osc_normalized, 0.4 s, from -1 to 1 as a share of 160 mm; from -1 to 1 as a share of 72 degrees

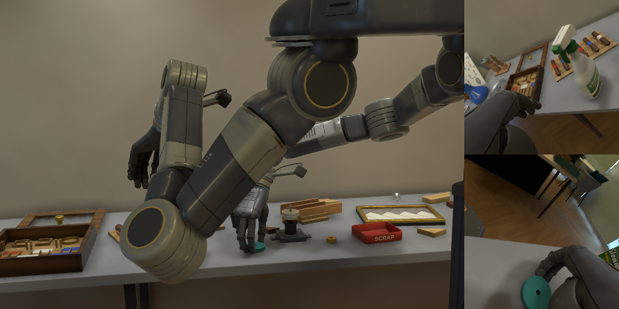R 508 -23 15, 0 0 -100, -40 91 0, 46, tips 14 15 125, 24 77 125, 6 76 125, -10 42 59, -22 41 53. L 429 260 225, 0 0 -100, -100 0 0, 96, tips 15 12 123, 21 -106 124, 4 -106 125, -13 -107 122, -28 -104 102. Base. Camera -469 762 487, 79 -58 -20, -60 -80 -3

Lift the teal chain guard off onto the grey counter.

[0.000, -0.002, 0.295, -0.001, 0.000, -0.020, -0.21, 0.000, -0.023, 0.000, 0.000, 0.027, 0.000, 0.000, 0.030, 0.000, 0.004, -0.010, 0.019, -0.004, 0.005, 0.010, 0.000, 0.000, 0.000, 0.000, 0.000, 0.000, -1.00, 0.000, 0.000, 0.000, 0.000, 0.000, 0.000, 0.000, 0.000, 0.000, 0.000, 0.000, 0.000, 0.000, 0.000, 0.000, 0.000, 0.000, 0.000]
